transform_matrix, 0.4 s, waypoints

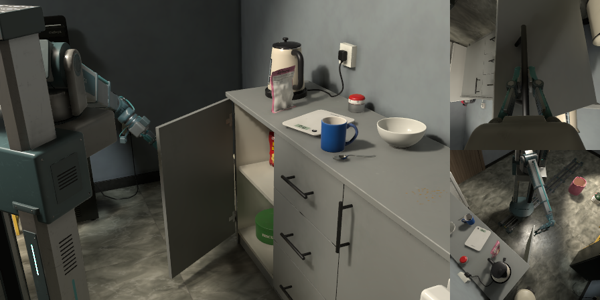R 692 124 240, 24 -66 -71, 94 34 0, 11. Base. Camera -828 -956 1004, 82 42 -39, 45 -89 -3
matrix: -0.242 0.941 0.235 0.692 0.673 0.338 -0.659 0.124 -0.699 -0.001 -0.715 0.240; gripper: 0.011
base: 0.000 0.000 0.000

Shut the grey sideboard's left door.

matrix: -0.389 0.838 0.383 0.674 0.594 0.546 -0.591 0.011 -0.704 -0.002 -0.710 0.240; gripper: 0.001
